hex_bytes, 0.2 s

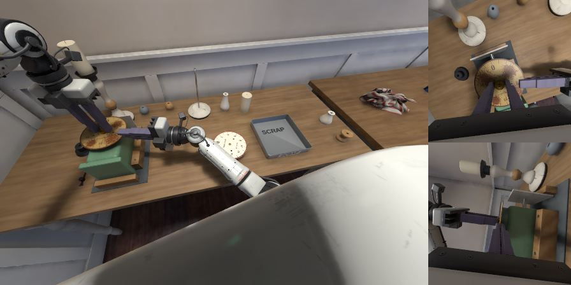R -317 382 318, -100 0 7, 0 100 0, 1. L -384 365 324, 0 100 0, 100 0 0, 34. Base. Head -22 54. Camera 535, 0 81 59, 100 0 0

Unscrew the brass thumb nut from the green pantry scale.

800800800800800800FFF800800800800800800FFF800800800800800
